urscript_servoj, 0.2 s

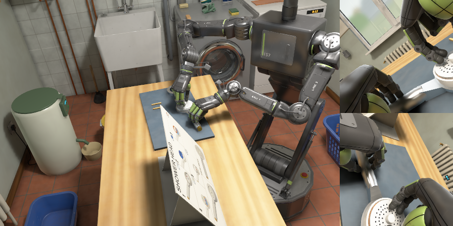R joints 77 73 -85 122 56 -58 46, 455 -282 919, 0 -2 -100, 98 19 0, 25, tips 15 26 124, 24 65 125, 6 66 125, -10 41 59, -22 40 53. L joints 44 1 -68 94 -7 -61 53, 507 -171 897, 43 -24 -87, -76 42 -49, 19, tips 15 -29 124, 22 -62 126, 4 -63 125, -13 -62 122, -27 -58 110. Torso joints 408. Base. Camera 1352 600 1766, -54 -60 -58, -69 72 -10
servoj([1.3392, 1.2807, -1.4895, 2.1324, 0.9707, -1.0174, 0.8111]) # right
rq_move(189) # right
set_thumb([0.015, 0.026, 0.124]) # right
set_index([0.024, 0.065, 0.125]) # right
set_middle([0.006, 0.066, 0.125]) # right
set_ring([-0.010, 0.041, 0.059]) # right
set_little([-0.022, 0.040, 0.053]) # right
servoj([0.7721, 0.0214, -1.1866, 1.6349, -0.1147, -1.0596, 0.9246]) # left
rq_move(205) # left
set_thumb([0.015, -0.029, 0.124]) # left
set_index([0.022, -0.062, 0.126]) # left
set_middle([0.004, -0.063, 0.125]) # left
set_ring([-0.013, -0.062, 0.122]) # left
set_little([-0.027, -0.058, 0.110]) # left
set_torso([0.408])
set_base([0.000, 0.000, 0.0000])

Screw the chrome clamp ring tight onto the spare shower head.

servoj([1.3393, 1.2804, -1.4897, 2.1316, 0.9716, -1.0174, 0.8107]) # right
rq_move(188) # right
set_index([0.024, 0.066, 0.125]) # right
set_middle([0.006, 0.067, 0.125]) # right
set_ring([-0.010, 0.040, 0.063]) # right
set_little([-0.022, 0.039, 0.056]) # right
servoj([0.7706, 0.0222, -1.1872, 1.6300, -0.1121, -1.0562, 0.9253]) # left
rq_move(245) # left
set_thumb([0.016, -0.054, 0.115]) # left
set_index([0.020, -0.045, 0.119]) # left
set_middle([0.004, -0.052, 0.120]) # left
set_ring([-0.013, -0.061, 0.122]) # left
set_base([0.000, 0.000, -0.0001])
